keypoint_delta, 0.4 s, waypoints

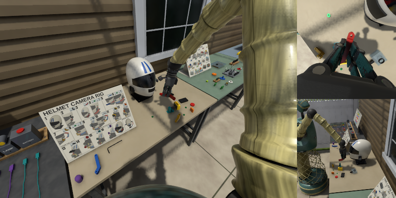R 128 520 680, -14 99 -3, 10 5 99, 14. Base. Head -15 40. Camera 1483, 0 64 77, 100 0 0

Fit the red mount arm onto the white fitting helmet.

R508485598507502524526501488 B500500500
